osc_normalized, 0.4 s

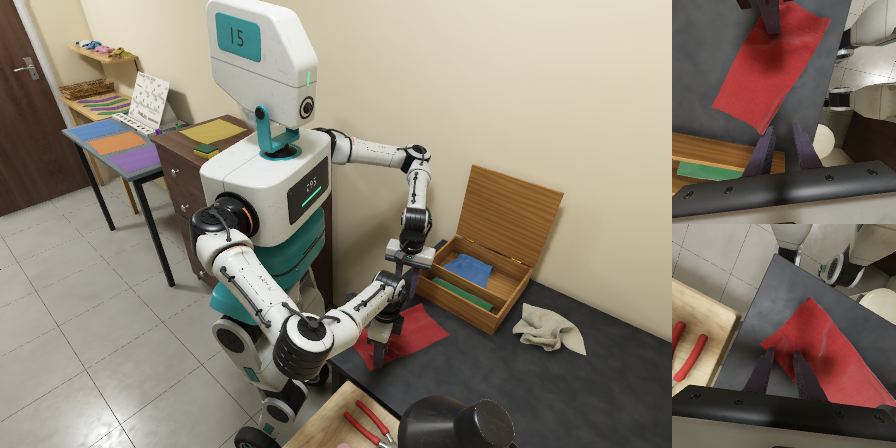R 385 -88 14, -1 1 -100, -4 100 1, 36. L 385 122 63, 0 -1 -100, -100 -4 0, 32. Base. Camera 543 -704 883, -35 74 -58, 91 42 0

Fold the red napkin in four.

[0.017, 0.008, 0.123, -0.010, 0.001, -0.061, 0.44, 0.000, 0.000, 0.000, 0.000, 0.000, 0.000, 0.49, 0.000, 0.000, 0.000]
